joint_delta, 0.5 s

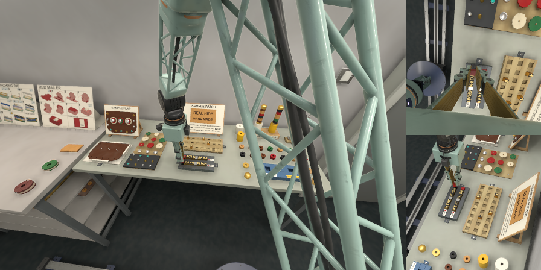R joints -37 30 118 0 32 -53, 552 395 78, 1 0 -100, 100 0 1, 16. Torso joints 21. Camera 64 219 660, 76 8 -65, 11 -99 0

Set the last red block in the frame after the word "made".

R501509501502493498498
